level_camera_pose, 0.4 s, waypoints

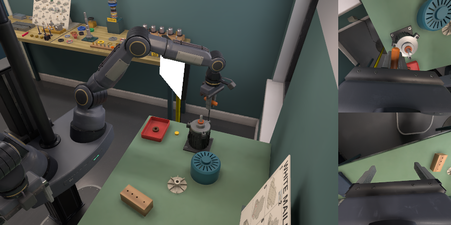R -381 669 380, 0 100 0, 52 0 85, 110. L 185 713 931, 0 100 0, -71 0 -70, 16. Camera 1751, 0 63 78, 100 0 0
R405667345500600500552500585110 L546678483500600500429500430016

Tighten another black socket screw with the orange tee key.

L546679483500600500402500519000
